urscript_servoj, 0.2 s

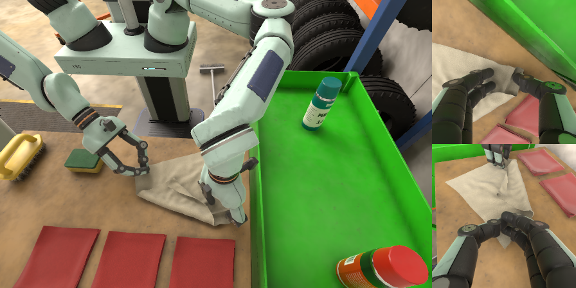R joints -9 60 18 109 2 -13 41, 585 188 829, 31 64 -70, 91 -42 1, 0, tips 0 -4 174, 15 3 176, -15 4 176. L joints 51 73 75 75 126 -106 95, 677 425 822, 1 0 -100, 76 65 0, 36, tips 0 29 176, 15 -29 177, -15 -29 178. Torso joints 497. Camera 872 433 1345, -60 -6 -80, -8 100 -2
servoj([-0.1621, 1.0464, 0.3119, 1.8955, 0.0291, -0.2256, 0.7178]) # right
rq_move(255) # right
set_thumb([0.000, -0.004, 0.174]) # right
set_index([0.015, 0.003, 0.176]) # right
set_middle([-0.015, 0.004, 0.176]) # right
servoj([0.8845, 1.2673, 1.3011, 1.3013, 2.1962, -1.8446, 1.6636]) # left
rq_move(195) # left
set_thumb([0.000, 0.029, 0.176]) # left
set_index([0.015, -0.029, 0.177]) # left
set_middle([-0.015, -0.029, 0.178]) # left
set_torso([0.497])

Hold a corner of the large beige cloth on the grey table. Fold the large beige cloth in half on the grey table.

servoj([-0.1608, 1.0569, 0.3098, 1.8929, 0.0300, -0.2235, 0.7188]) # right
set_thumb([0.000, 0.018, 0.160]) # right
set_index([0.015, -0.015, 0.166]) # right
set_middle([-0.015, -0.014, 0.166]) # right
servoj([0.8921, 1.2762, 1.3076, 1.3147, 2.1905, -1.8506, 1.6747]) # left
rq_move(207) # left
set_thumb([0.000, 0.025, 0.176]) # left
set_index([0.015, -0.026, 0.178]) # left
set_middle([-0.015, -0.025, 0.178]) # left
set_torso([0.498])
